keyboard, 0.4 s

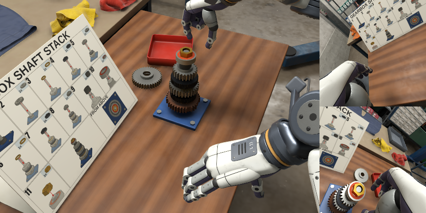R 97 463 739, 0 100 0, -73 1 68, 29, tips 15 14 125, 16 73 125, 6 43 74, -10 40 66, -21 39 59. L 112 506 335, 0 100 0, 99 0 -16, 96, tips 15 12 123, 21 -106 124, 4 -106 125, -13 -107 122, -28 -104 102. Base. Camera 1435, 0 69 73, 100 0 0

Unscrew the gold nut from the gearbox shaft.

R> a20 s9 e7 x2 thumb 0 6 0 little 0 0 1
